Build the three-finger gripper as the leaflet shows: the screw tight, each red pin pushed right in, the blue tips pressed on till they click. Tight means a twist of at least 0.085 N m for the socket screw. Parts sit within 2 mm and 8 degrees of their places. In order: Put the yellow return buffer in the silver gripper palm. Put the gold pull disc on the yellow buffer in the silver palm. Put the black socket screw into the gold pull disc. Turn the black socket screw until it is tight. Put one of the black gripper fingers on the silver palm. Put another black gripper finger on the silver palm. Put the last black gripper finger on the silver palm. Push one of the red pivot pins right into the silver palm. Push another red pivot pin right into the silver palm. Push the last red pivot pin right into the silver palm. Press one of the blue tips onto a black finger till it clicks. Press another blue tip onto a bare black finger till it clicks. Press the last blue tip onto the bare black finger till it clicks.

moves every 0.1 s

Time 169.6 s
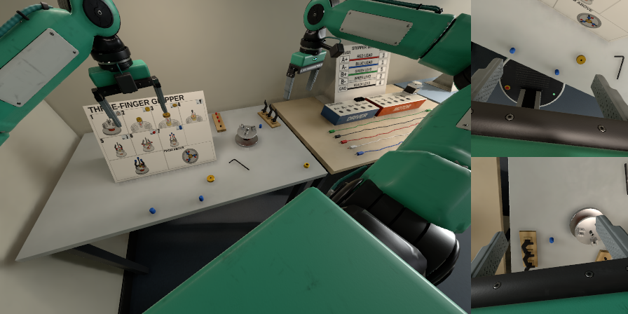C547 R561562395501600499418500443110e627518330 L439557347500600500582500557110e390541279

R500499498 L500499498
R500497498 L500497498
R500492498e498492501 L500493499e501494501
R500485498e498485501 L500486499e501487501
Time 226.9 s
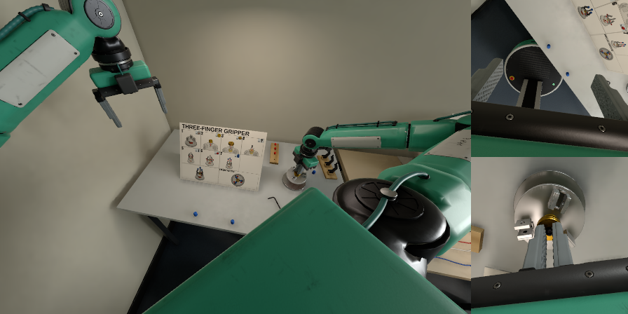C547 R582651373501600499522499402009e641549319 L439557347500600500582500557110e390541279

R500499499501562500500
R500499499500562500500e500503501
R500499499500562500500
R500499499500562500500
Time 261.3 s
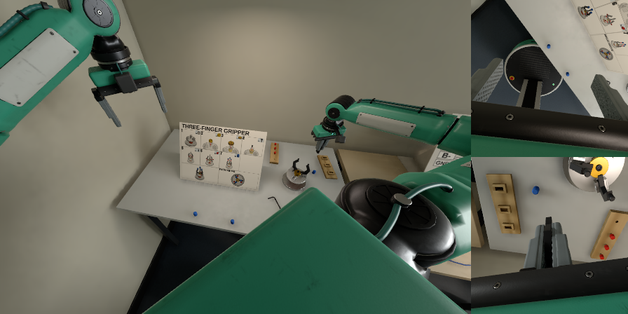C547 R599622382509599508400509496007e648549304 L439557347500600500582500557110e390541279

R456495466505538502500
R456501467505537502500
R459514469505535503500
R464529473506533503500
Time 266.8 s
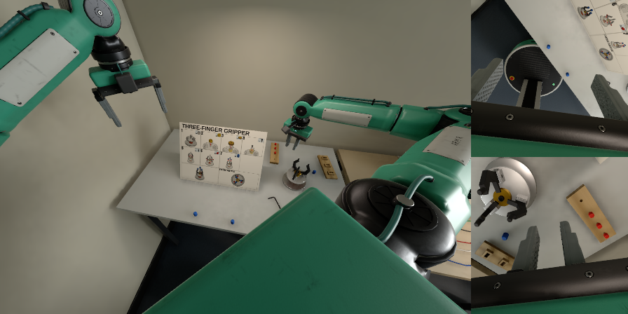C547 R570626390502600503424499565026e636552328 L439557347500600500582500557110e390541279

R489517547528483490500
R490523541531482488500
R491532535531482486500
R492539527531483484500
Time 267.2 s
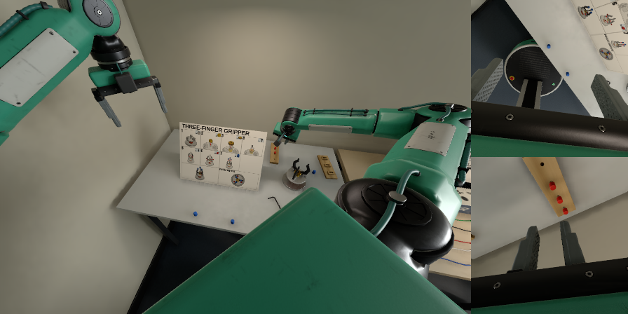C547 R566636411511588546409491540026e631555336 L439557347500600500582500557110e390541279

R494543518528485484500e478513525
R495543510524487485500e476517524
R496535504518491489500e478519520
R498527498509495494500e485514513
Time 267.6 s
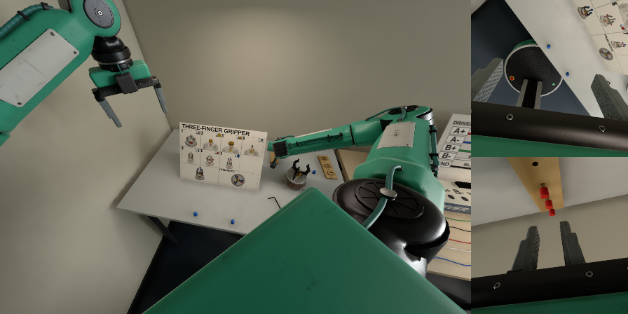C547 R564653417516565575402500521026e622562344 L439557347500600500582500557110e390541279

R499515497504498498500
R500506498
R500502498
hold
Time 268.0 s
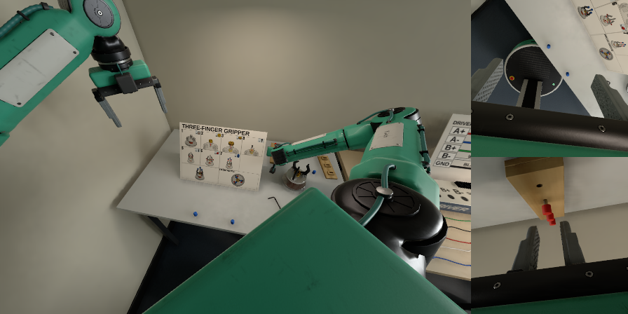C547 R564658417516562577402501520026e620563346 L439557347500600500582500557110e390541279

hold
hold
R501504501
R502509502
R501512503
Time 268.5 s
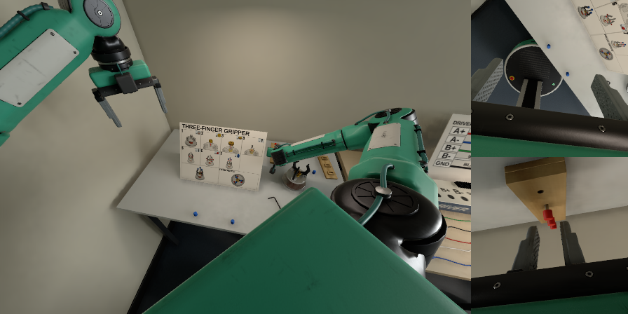C547 R564661418516562577402501520026e619564347 L439557347500600500582500557110e390541279

R500512503
R500508502500500501500
R501504501
hold
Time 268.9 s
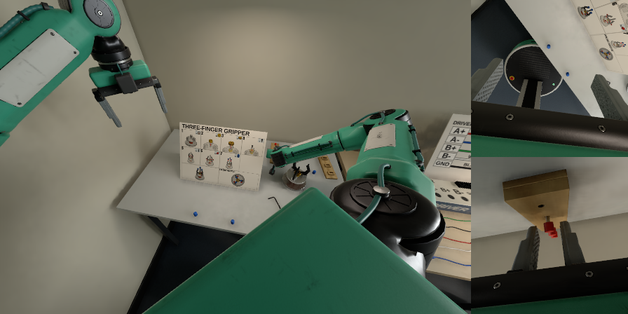C547 R565664419516562577402500520026e617566348 L439557347500600500582500557110e390541279

hold
hold
R499498498500500500474
hold
hold
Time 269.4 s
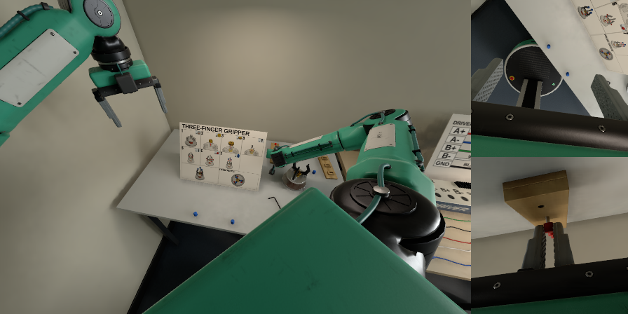C547 R564664419516562577402500520010e617566348 L439557347500600500582500557110e390541279

R500499499
R500495499
R500487499
R503478497498501503500
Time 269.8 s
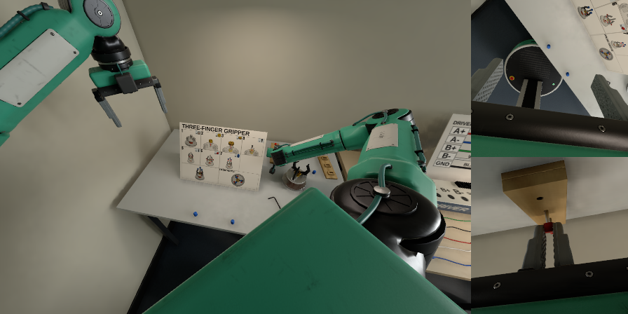C547 R564661419516562577402500520010e618565347 L439557347500600500582500557110e390541278

R507473492493503510500
R513474486487506519500
R519478479481510526500
R522484476477512529500
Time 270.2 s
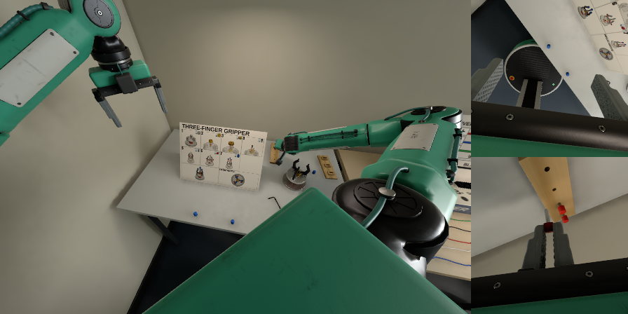C547 R571652413503580560408478533010e630557336 L439557347500600500582500557110e390541279

R521489476476513528500
R520494477476514526500
R519496478475515524500
R520497479474515523500e509496486
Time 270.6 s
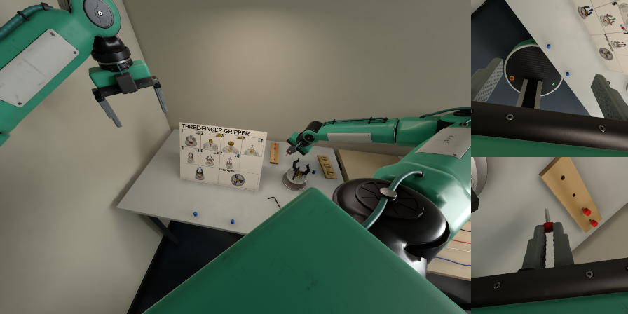C547 R579650404481593531429465561010e638551324 L439557347500600500582500558110e390541279

R521498477471516523500e507501491
R521499474468517522500e503503496
R521500472466517520500
R520502470465516518500
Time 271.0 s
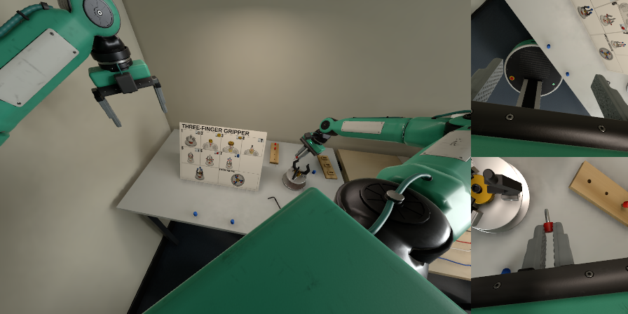C547 R587650396460592501453479586010e640551321 L439557347500600500582500557110e390541279

R515506470467514515500
R508511471472511511500
R500512479483506506500
R496510487
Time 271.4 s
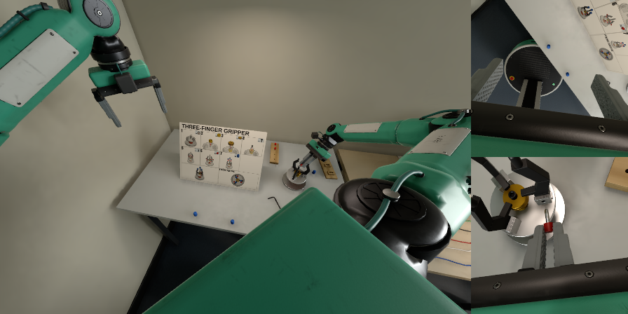C547 R591654384443579475470508595010e637553326 L439557347500600500582500557110e390541278

R495506493
hold
hold
R500499499
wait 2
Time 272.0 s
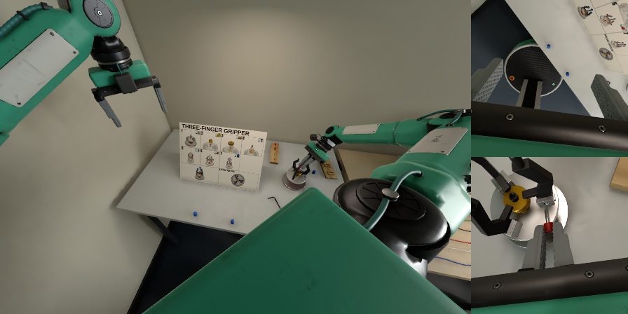C547 R590655384444579475470508595010e637553326 L439557347500600500582500557110e390541279

R497499498500501500500
R495500498
R495499498500501500500
R496499498
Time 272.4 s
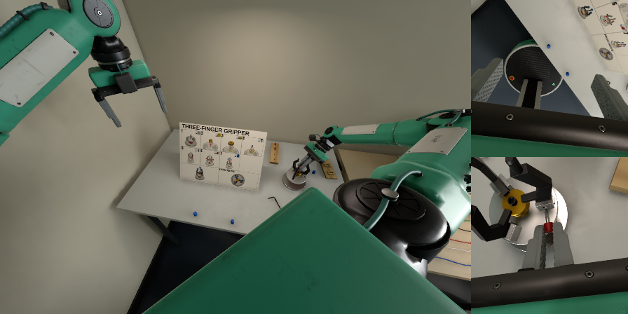C547 R588656383443579476471508595010e637553326 L439557347500600500582500557110e390541279

R496499497
R496499497
R495499497
hold
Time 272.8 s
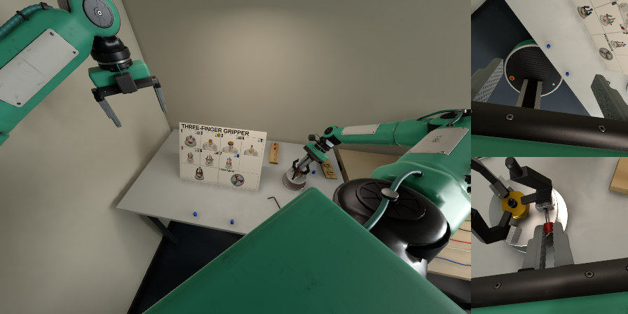C547 R588656383444579476471508595010e637553326 L438557347500600500582500558110e389541278

hold
R499498498
R502498499
R503499500500500501500
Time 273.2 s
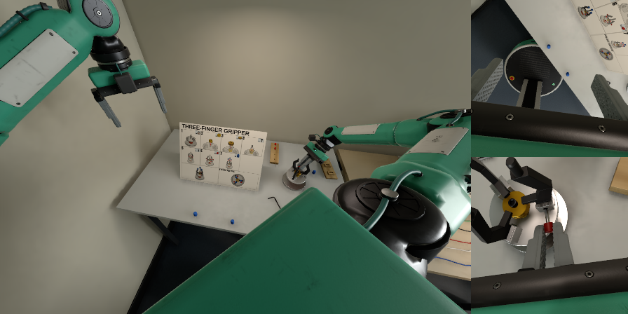C547 R588656383443579476471508595010e637553326 L438557347500600500582500557110e389541278

hold
hold
hold
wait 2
R499498498
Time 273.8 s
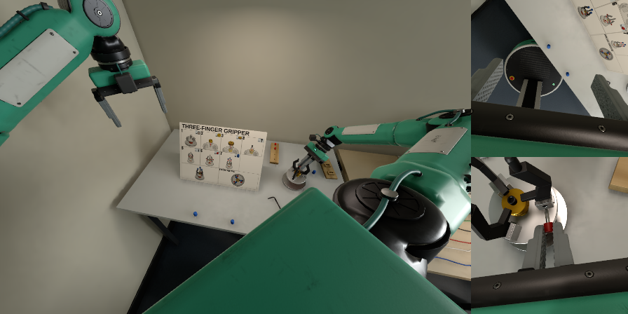C547 R589656384443579476471508595010e637553326 L439557347500600500582500557110e390541279

R499497498500499501500
R499497498
hold
hold
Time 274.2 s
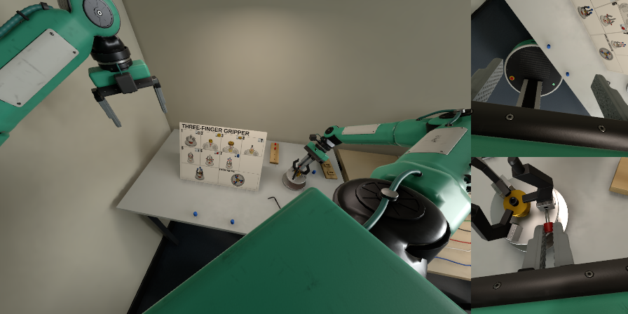C547 R589655383442578475470508595010e637553326 L439557347500600500582500557110e390541279

R500499498499500500500
R499500498
R498500498
R497499498
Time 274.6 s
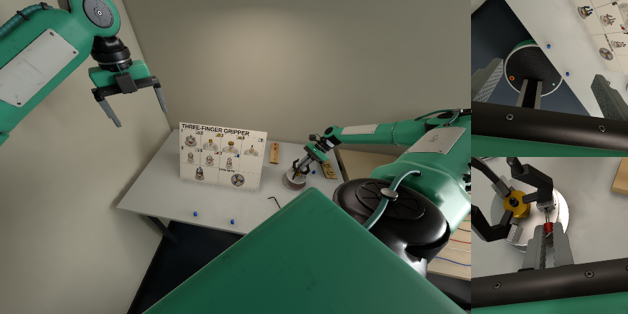C547 R588656383442578475470509595010e637553327 L439557347500600500582500557110e390541279

R496498498
R495498498
hold
R495498497
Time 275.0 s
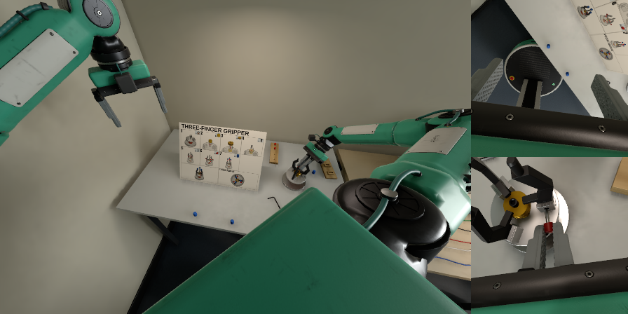C547 R588656383443578475470509595010e636553327 L438557347500600500582500557110e389541279

hold
hold
hold
hold
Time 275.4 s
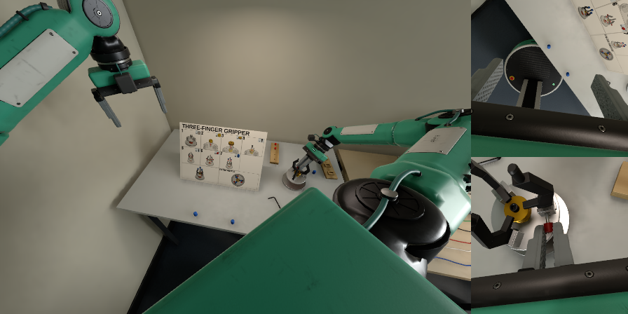C547 R587656383442578475470509595010e637553327 L438557347500600500582500558110e390541279

hold
hold
R501499499
R502500498
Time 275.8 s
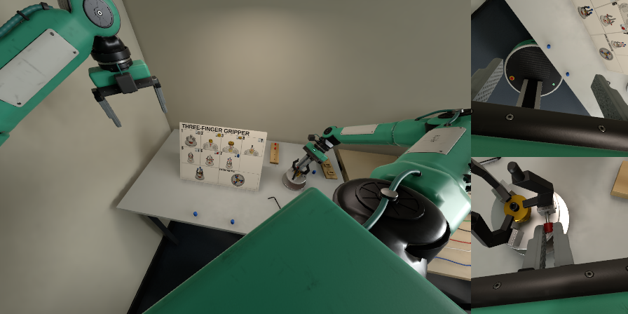C547 R587656383442578475470509595010e637553327 L439557347500600500582500557110e390541279

hold
hold
hold
R498499498
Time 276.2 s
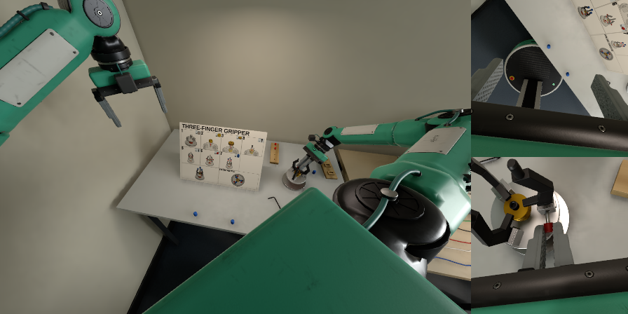C547 R587656383442578475471509595010e637553327 L439557347500600500582500557110e390541279

R496499497
R494499496
R493499496
R493499495
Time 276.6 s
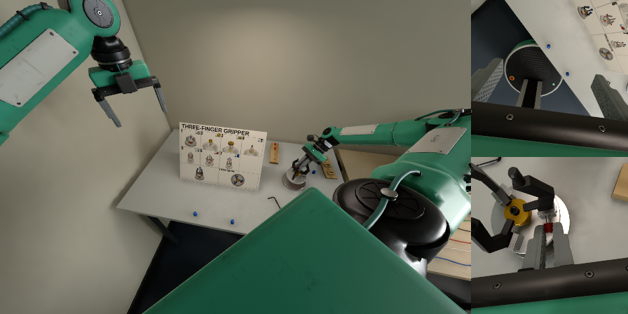C547 R586656382442578475471509595010e637553327 L439557347500600500582500557110e390541279

R493499495
R495500496
R496500496
R496500496
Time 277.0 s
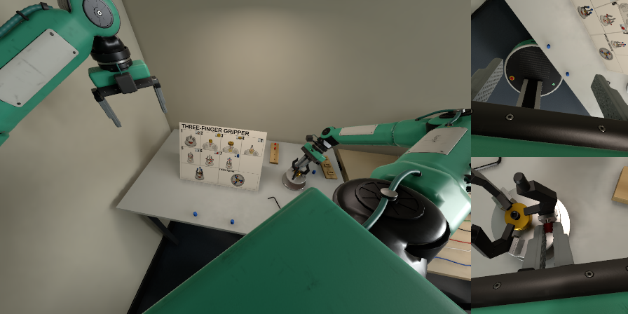C547 R584656382442578475471509595010e637553326 L439557347500600500582500557110e389541279

hold
hold
R500500497
R504500499
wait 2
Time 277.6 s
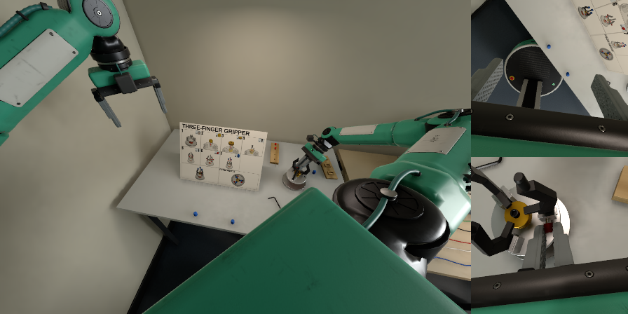C547 R585656382442578475470509595010e637553327 L439557347500600500582500558110e390541279

hold
hold
hold
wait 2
R499500497
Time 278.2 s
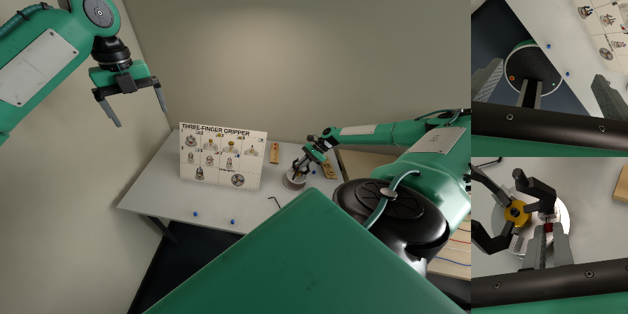C547 R585656382442578475470509595010e637553327 L439557347500600500582500557110e390541279

R497500496
R495500496
R494500495
hold
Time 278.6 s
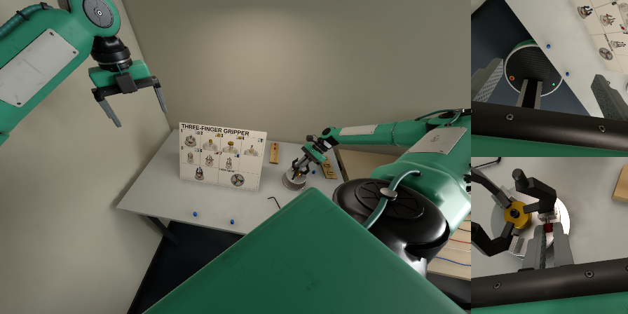C547 R584656382442578475471509595010e637553326 L439557347500600500582500558110e389541278

R495501495
hold
hold
R500501497
R504500498
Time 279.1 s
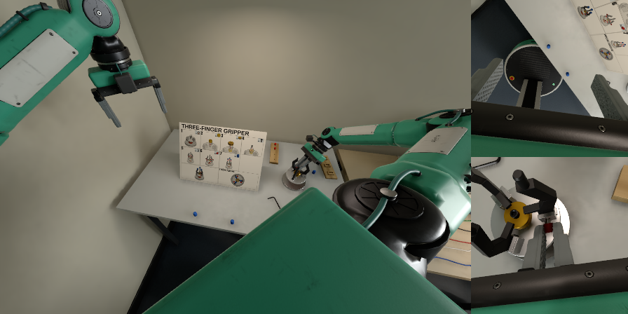C547 R584656382442578475471508595010e637553327 L438557347500600500582500557110e389541278

R504500499
R504500499
hold
hold
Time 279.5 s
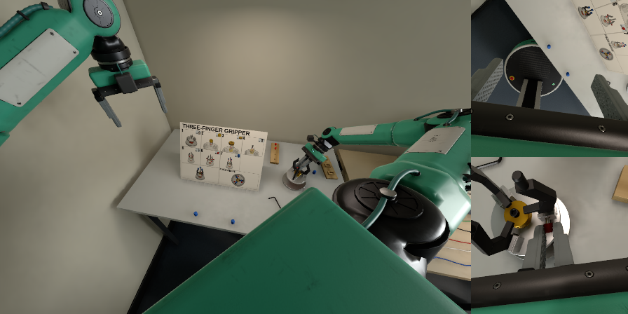C547 R586656382442577475470509595010e637553327 L439557347500600500582500557110e390541279

hold
hold
hold
R501500497
R500499497
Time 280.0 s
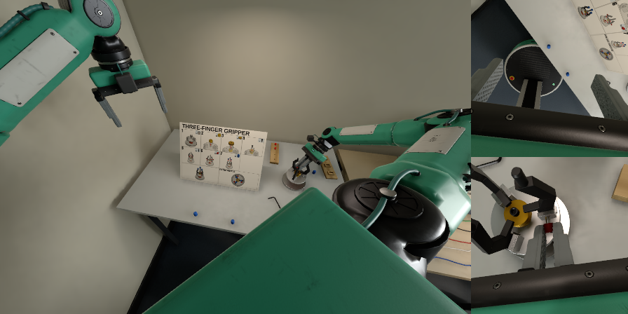C547 R586656382442578475471509595010e637553327 L439557347500600500582500557110e390541279

R498499496
R496499496
R495500495
R495500495
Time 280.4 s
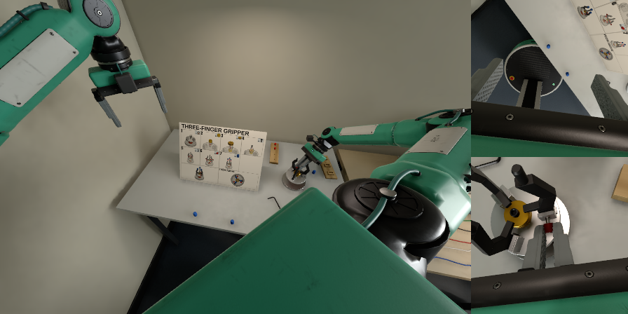C547 R585656382442578475471508595010e637553326 L439557347500600500582500557110e389541278

hold
R496500495
hold
hold
R501500497
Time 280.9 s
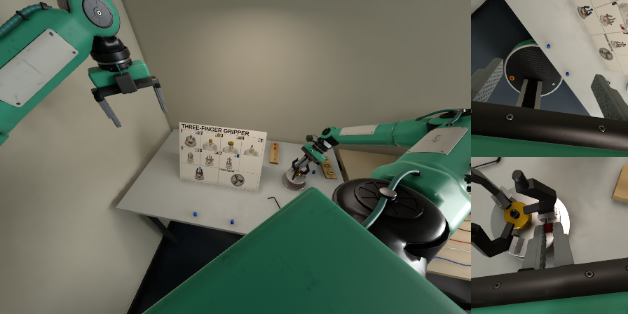C547 R584656382443578476471508595010e637553326 L438557347500600500582500557110e389541278

R505500499
R506500499
hold
hold
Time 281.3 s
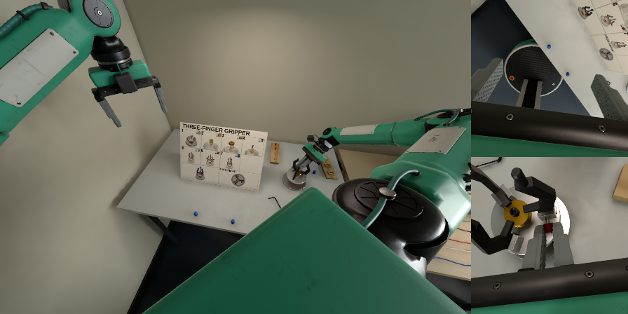C547 R586656382442578475470509595010e637553327 L439557347500600500582500557110e390541279

hold
hold
hold
hold
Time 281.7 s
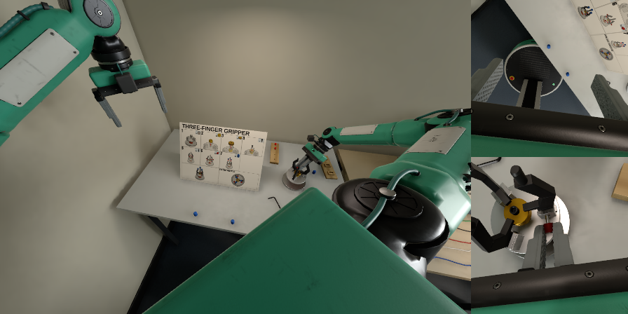C547 R586656382442578475471509595010e637553327 L439557347500600500582500557110e390541279

R500500498
R498500497
R496500496
R494500496
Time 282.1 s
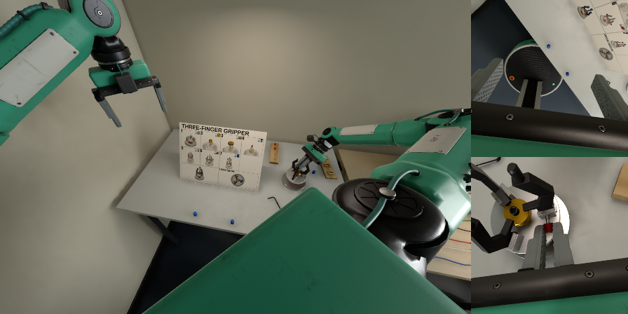C547 R585656382442578475471509595010e637553327 L439557347500600500582500557110e390541279

R494500495
R494500495
hold
hold
hold
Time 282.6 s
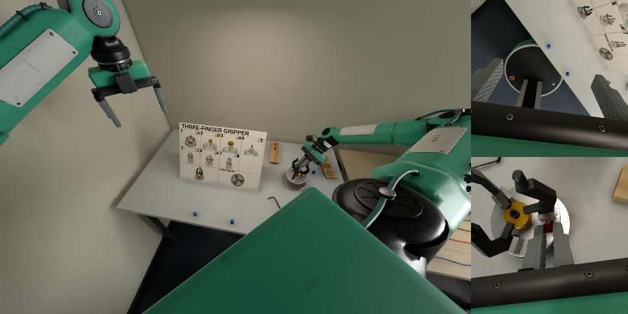C547 R584656382443578476471508595010e637553327 L438557347500600500582500557110e389541278

R501501498
R505500499
R506500499
hold
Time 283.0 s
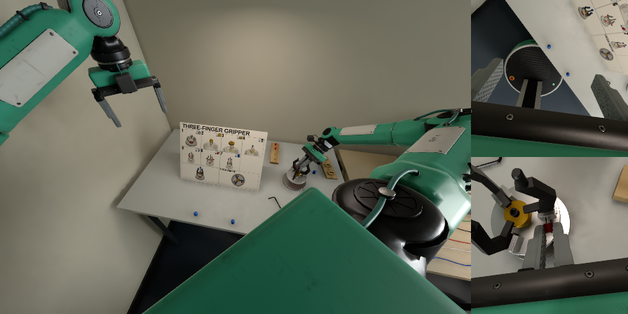C547 R586656382442578475470509595010e637553327 L439557347500600500582500558110e390541279

R504500499
hold
hold
hold
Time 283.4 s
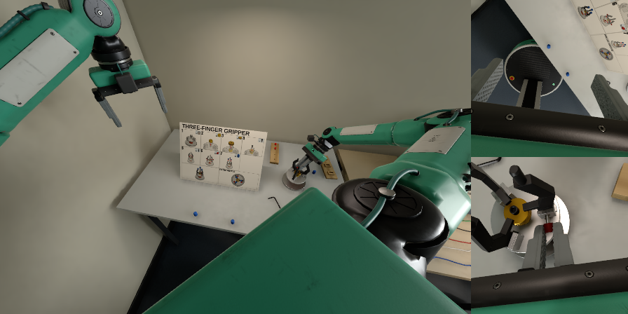C547 R586656382442577475470509595010e637553327 L439557347500600500582500557110e390541279

hold
R499500497
R497500496
R495500495
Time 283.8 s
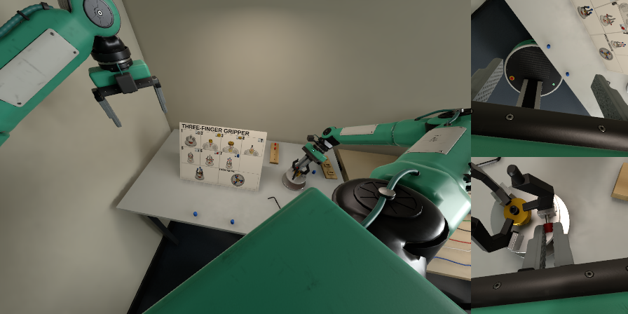C547 R586656382442578475471508595010e637553327 L439557347500600500582500557110e390541279

R494500495
R494500494
R494501495
R495501495
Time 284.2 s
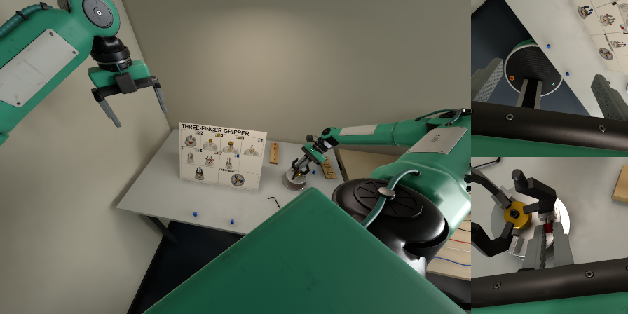C547 R585656382442578476471508595010e637553326 L438557347500600500582500558110e389541278

hold
hold
R500501497
R505501498
hold
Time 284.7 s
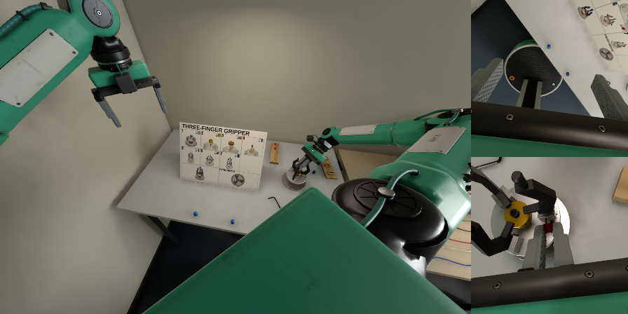C547 R586656382442577475470509595010e637553327 L438557347500600500582500558110e390541279

hold
R504500499
hold
hold
